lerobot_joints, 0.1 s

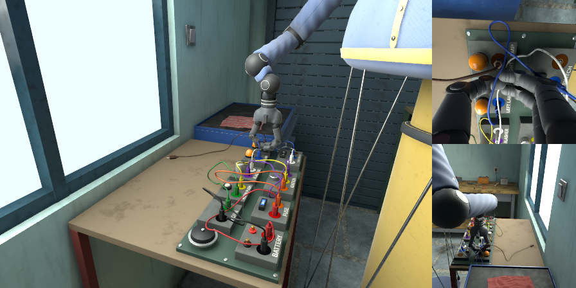R joints -8 68 -34 133 -74 -44 -19, 291 -387 53, -1 0 -100, -87 49 1, 0, tips 0 -8 159, 15 -1 158, -15 5 161. Torso joints 930. Base. Camera 600 581 453, -10 -93 -36, -99 10 1
{"j1.pos": -7.5, "j2.pos": 67.6, "j3.pos": -34.4, "j4.pos": 132.8, "j5.pos": -73.9, "j6.pos": -44.5, "j7.pos": -18.8, "grip.pos": 0, "thumb_x.pos": 0.0, "thumb_y.pos": -7.6, "thumb_z.pos": 158.8, "index_x.pos": 15.2, "index_y.pos": -1.0, "index_z.pos": 157.6, "middle_x.pos": -15.2, "middle_y.pos": 4.6, "middle_z.pos": 160.8, "t1.pos": 929.7, "forward.pos": 0.0, "left.pos": 0.0, "turn_left.pos": 0.0}

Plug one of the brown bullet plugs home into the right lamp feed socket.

{"j1.pos": -7.4, "j2.pos": 67.7, "j3.pos": -34.3, "j4.pos": 132.6, "j5.pos": -73.9, "j6.pos": -44.3, "j7.pos": -18.9, "grip.pos": 0, "thumb_x.pos": 0.0, "thumb_y.pos": 4.4, "thumb_z.pos": 147.8, "index_x.pos": 15.2, "index_y.pos": -5.0, "index_z.pos": 152.6, "middle_x.pos": -15.2, "middle_y.pos": -6.4, "middle_z.pos": 151.8, "t1.pos": 929.7, "forward.pos": 0.0, "left.pos": 0.0, "turn_left.pos": 0.0}
